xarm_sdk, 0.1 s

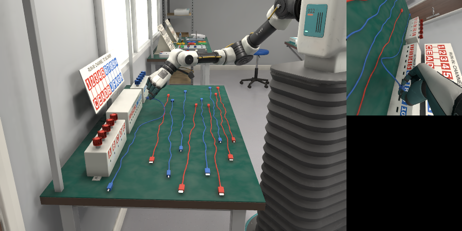R 493 -507 83, 34 -42 -84, 76 65 -1, 4, tips 15 33 123, 16 60 125, 7 45 63, -10 43 56, -22 42 51. Base. Camera 1007 794 507, -40 -85 -35, -90 44 -1
arm.set_servo_cartesian([493.3, -506.9, 82.9, -179.2, 32.7, 130.8])
arm.set_gripper_position(35)
arm.move_thumb(15.4, 33.4, 123.2)
arm.move_index(16.0, 60.0, 124.5)
arm.move_middle(6.7, 44.7, 63.0)
arm.move_ring(-10.1, 43.2, 55.6)
arm.move_little(-21.9, 41.9, 51.0)
base.move(0.0, 0.0, 0.0)

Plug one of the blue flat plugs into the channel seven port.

arm.set_servo_cartesian([499.7, -495.9, 81.0, -179.2, 32.7, 140.2])
arm.set_gripper_position(0)
arm.move_thumb(16.4, 41.1, 121.5)
arm.move_index(17.1, 52.4, 122.2)
arm.move_ring(-10.3, 43.5, 55.3)
arm.move_little(-21.5, 41.9, 51.0)
base.move(-0.2, 0.1, 0.0)
